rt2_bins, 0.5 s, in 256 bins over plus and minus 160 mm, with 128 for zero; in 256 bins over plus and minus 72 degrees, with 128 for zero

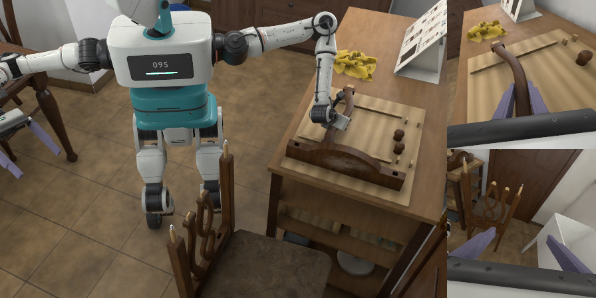R 436 -346 1036, 52 67 -53, 85 -45 27, 128. L 77 657 808, -55 53 -64, 69 73 0, 30. Base. Camera 1215 184 1880, -69 0 -73, 3 100 -3

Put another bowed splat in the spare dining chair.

0 128 128 128 128 128 128 0 128 128 146 128 128 128 254 128 128 128
